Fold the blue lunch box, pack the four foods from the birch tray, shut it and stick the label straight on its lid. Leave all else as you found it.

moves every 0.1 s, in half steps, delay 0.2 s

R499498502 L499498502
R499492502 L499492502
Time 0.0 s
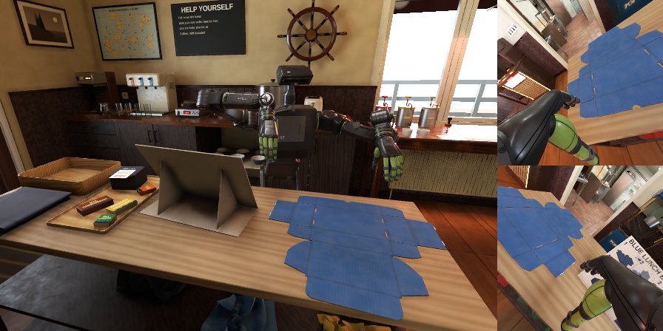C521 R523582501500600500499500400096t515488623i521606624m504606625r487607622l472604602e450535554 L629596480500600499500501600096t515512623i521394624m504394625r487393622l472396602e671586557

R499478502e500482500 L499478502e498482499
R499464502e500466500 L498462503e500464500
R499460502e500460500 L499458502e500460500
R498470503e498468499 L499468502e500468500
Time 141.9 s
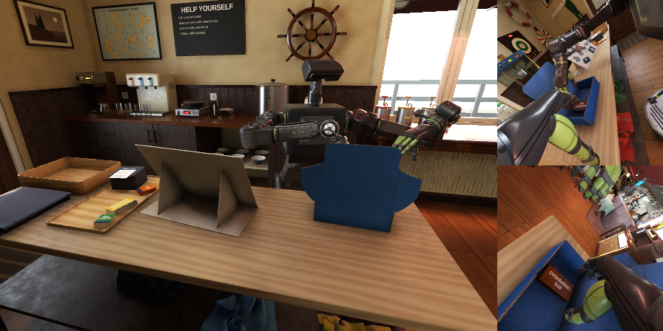C521 R588598456492596475595500469074t515502624i521591625m504591625r487592622l473592608e493562499 L648581482480598494595521523096t515512623i521394624m504393625r487393621l472396602e708580543

R398490541
R397490540500502500500
R397492540500504500500e416498574
R395492539502504501500e422498580
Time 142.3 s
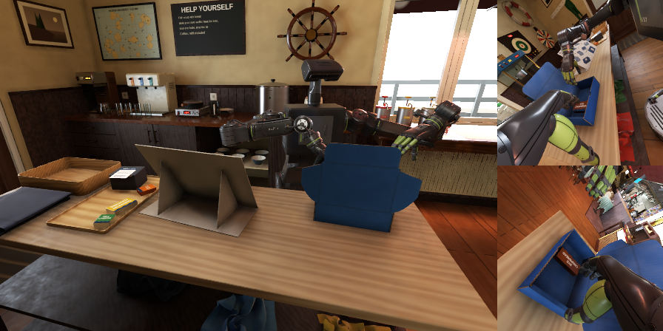C521 R566596465491596475594500467074t515502624i521591625m504591625r487592622l473592608e474563511 L648581482480598494595521523096t515512623i521394624m504393625r487393621l472396602e708580543

R397490540e427498587
R397490540502502501500
R398488538500504500500
R398490538500504500500
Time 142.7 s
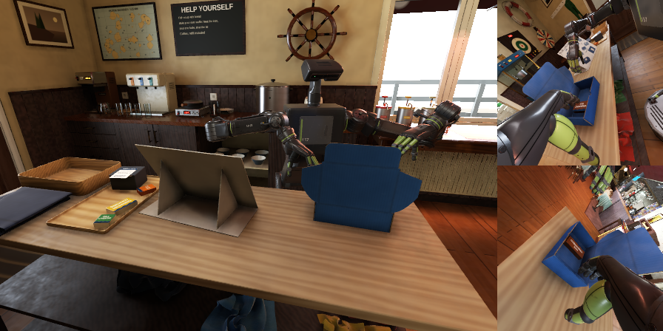C521 R543594474491596475594500465074t515502624i521591625m504591625r487592622l473592608e458563531 L648581482480598494595521523096t515512623i521394624m504393625r487393621l472396602e708580543

R398490538502504501500
R399490539
R399490539502504501500
R398490538
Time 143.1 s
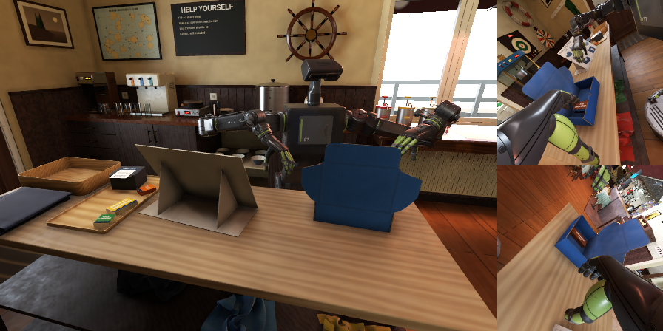C521 R521592482490596475593500462074t515502624i521591625m504591625r487592622l473592608e449563554 L648581482480598494595520523096t515512623i521394624m504393625r487393621l472396602e708580543

R398490538500504500500
R412492533
R451494518
R486498504
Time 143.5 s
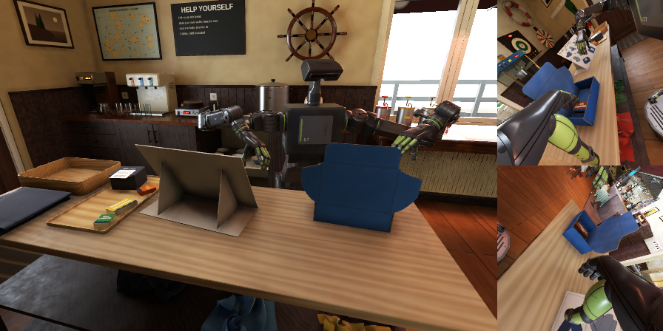C521 R499590490490596475592499460074t515502624i521591625m504591625r487592622l473592608e447561575 L648581482480598494595520523096t515512623i521394624m504393625r487393621l472396602e708580543

hold
hold
R500498500
hold
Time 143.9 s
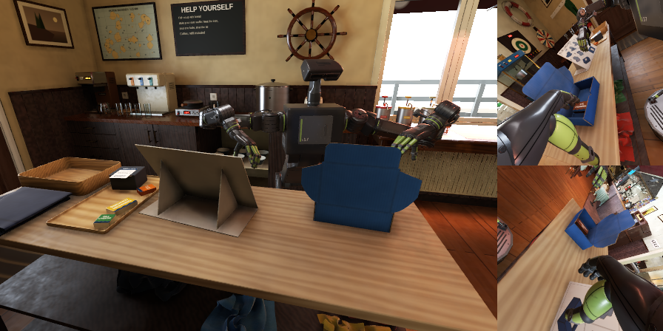C521 R495590492490596476592499460074t515502624i521591625m504591625r487592622l473592608e447561576 L648581482480598494595520523096t515512623i521394624m504393625r487393621l472396602e708580543

B500499500
B499495500
B497488500
B494479500
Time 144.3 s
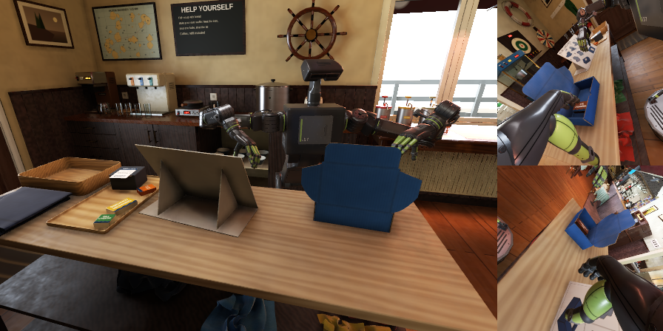C521 R495590492490596476592500460074t515502624i521591625m504591625r487592622l473592608e446561576 L648581482480598494595520523096t515512623i521394624m504393625r487393621l472396602e707580543

B492471500
B490463500
B488456500
B487451500
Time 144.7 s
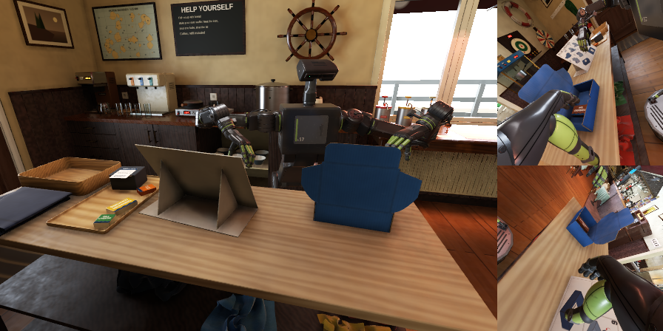C521 R485590494490596476592500460074t515502624i521591625m504591625r487592622l473592608e434561580 L638581485480598494595521523096t515512623i521394624m504393625r487393621l472396602e696580546

B486446500
B484441500
B483437500
R496500502500500500500 B483435499
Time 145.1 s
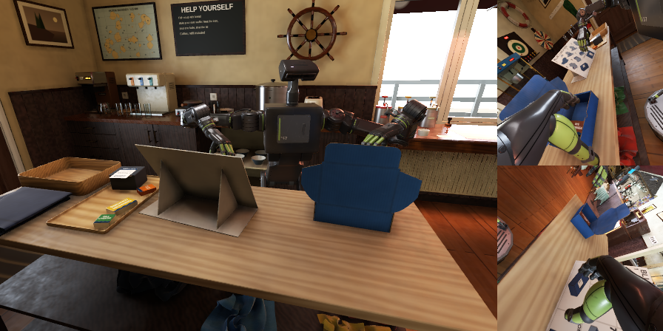C521 R463590500490597476592500460074t515502624i521591625m504591625r487592622l473592608e411561586 L616581491480598494595521523096t515512623i521394624m504393625r487393621l472396602e672580552

B482433499
B482432500
B482433500
B483435500
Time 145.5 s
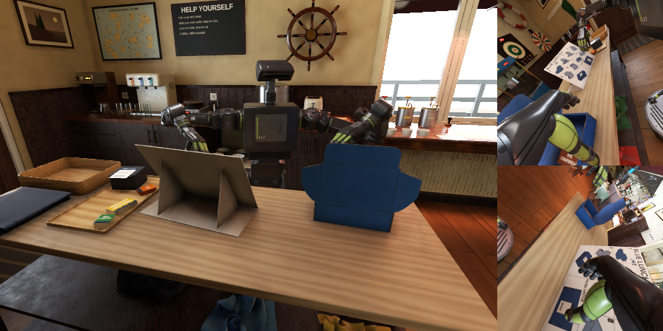C521 R434590508489597476592500460074t515502624i521591625m504591625r487592622l473592608e382561594 L587581499480598494595520523096t515512623i521394624m504393625r487393621l472396602e643580560

B484438500
B485442500
B485445500
B487450500
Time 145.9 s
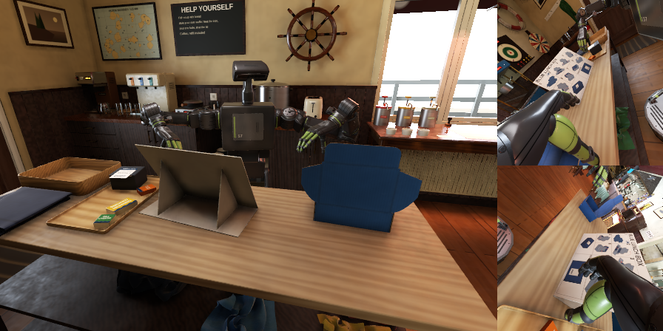C521 R402590517490597476592500460074t515502624i521591625m504591625r487592622l473592608e355561601 L555581507481598494595520523096t515512623i521394624m504393625r487393621l472396602e616580567

B488457500
B490464500
B492471500
B495480500
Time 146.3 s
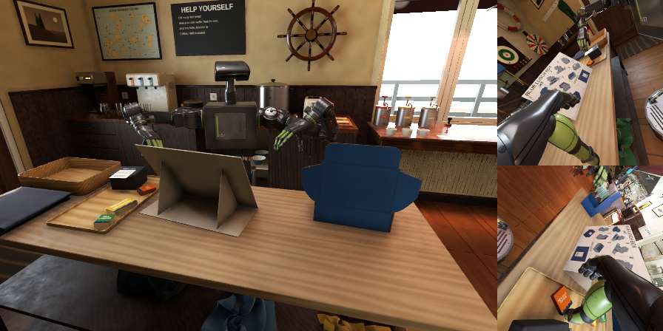C521 R384590522490597476592500460074t515502624i521591625m504591625r487592622l473592608e336561607 L537581512481598494595520523096t515512623i521394624m504393625r487393621l472396602e597580573

B497488500
hold
hold
B500500500
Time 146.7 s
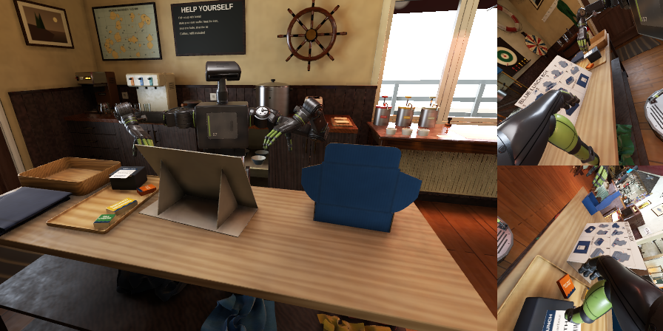C521 R377590524490597476592500460074t515502624i521591625m504591625r487592622l473592608e329561608 L530581514481598494595520523096t515512623i521394624m504393625r487393621l472396602e591580575

R499498495
R483500461
R474500425
R470500407
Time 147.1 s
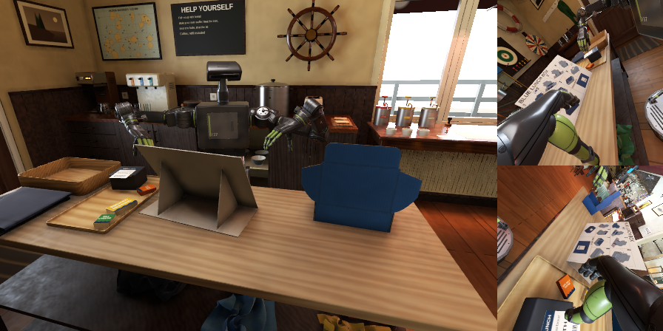C521 R377590522490596476592500460074t515502624i521591625m504591625r487592622l473592608e329561605 L531581514480598494595520523096t515512623i521394624m504393625r487393621l472396602e591580574

R470500403
R473504406499504502500
R475510407499508502500
R475512407499510502500
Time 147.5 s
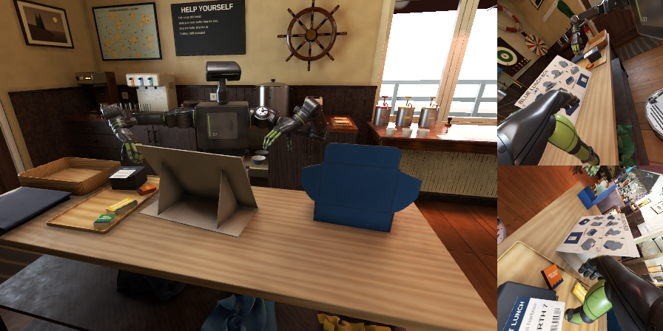C521 R370590502490597477592500460074t515502624i521591625m504591625r487592622l473592608e331563587 L530581514480598494595520523096t515512623i521394624m504393625r487393621l472396602e591580574

R478514409499510502500e524504426
R496524417499508502500e526504434
R518536428499506502500e527506440
R538546437497504501500e528516447
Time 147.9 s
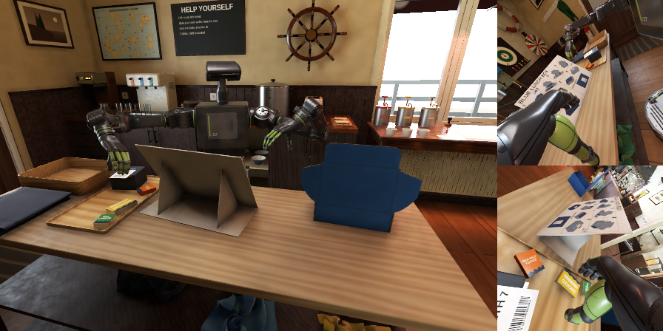C521 R366594482488597478589500454074t515502624i521591625m504591625r487592622l473592608e336565571 L530581514480598494595520523096t515512623i521394624m504393625r487393621l472396602e591580574

R546548448e527516453
R533530470e518514473
R512508491e507504488
hold
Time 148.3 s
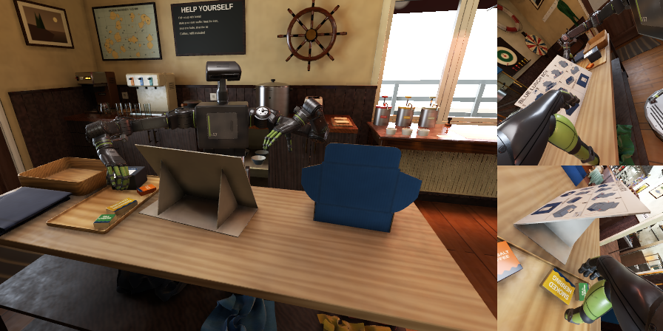C521 R373604469487597478588500452074t515502624i521591625m504591625r487592622l473592608e341568561 L530581514480598495595520523096t515512623i521394624m504393625r487393621l472396602e591580575

R498498503500502500500
hold
hold
hold
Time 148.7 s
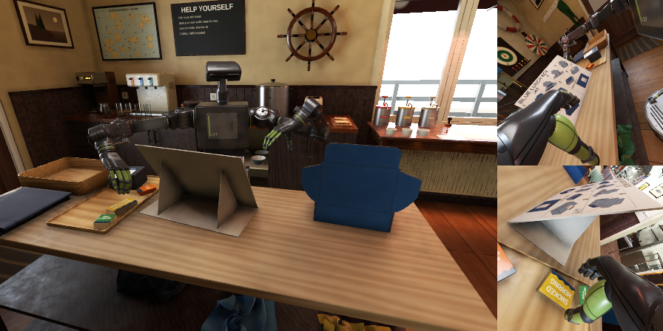C521 R374604469487597478587500451074t515502624i521591625m504591625r487592622l473592608e341568561 L530581514480598494595520523096t515512623i521394624m504393625r487393621l472396602e591580574

hold
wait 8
R500528500
R501558498500498500500
R500568500
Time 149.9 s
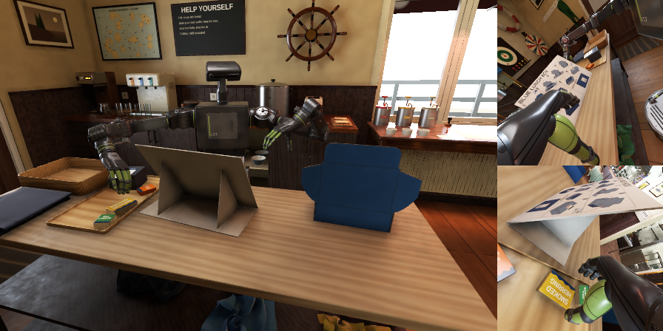C521 R374606468487597478587500451074t515502624i521591625m504591625r487592622l473592608e341569561 L530581514480598494595520523096t515512623i521394624m504393625r487393621l472396602e591580574

R499558502
R499544502
R499530502
R499514502
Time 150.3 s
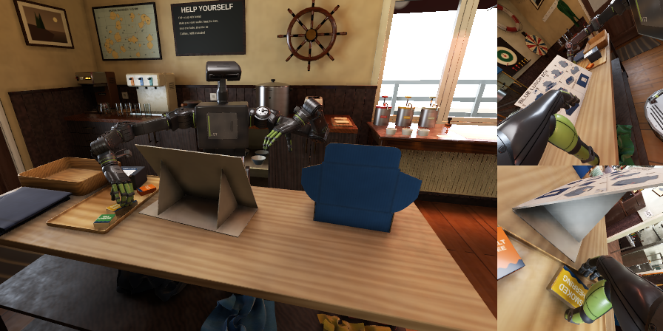C521 R374620468487597478587500451074t515502624i521591625m504591625r487592622l473592608e342574561 L530581514480598494595520523096t515512623i521394624m504393625r487393621l472396602e591580574

R501504503
hold
Ri500501500
Ri500502500
Rt500505500i500495500m500495500r500495500l500495501
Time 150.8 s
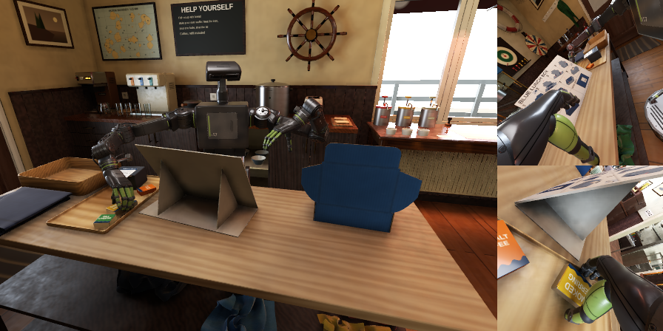C521 R374622468488597478587500451074t515502624i521590625m504591625r487592622l473592608e342574561 L530581514480598494595520523096t515512623i521394624m504393625r487393621l472396602e591580574

Rl500495501
Rt500505500m500495500r500495500l500495501
Rt500505500i500495500m500495500r500495500l499499499
Rt500505500i500495500m500495500r500495500l499502499
Ri500495500m500495500r500495500l499503498
